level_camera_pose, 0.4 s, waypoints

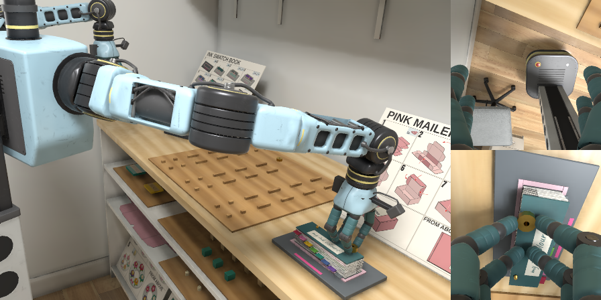R 261 471 733, -6 100 6, -75 0 -66, 15, tips 18 -15 131, 19 16 131, -19 8 129, -19 -10 129. L -363 301 1320, 0 100 0, 79 0 -62, 112, tips 19 66 131, 19 -66 131, -19 -66 131, -19 66 131. Base. Camera 538, 1 36 93, 100 -4 0
R565618433494600506425500434015t500500500i500500500m500500500r500500500 L409575580500600500579500438112t500500500i500500500m500500500r500500500 B500500500

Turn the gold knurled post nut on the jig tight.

R565618433494600506425500433029t500492500i500508499m500511500r500491500
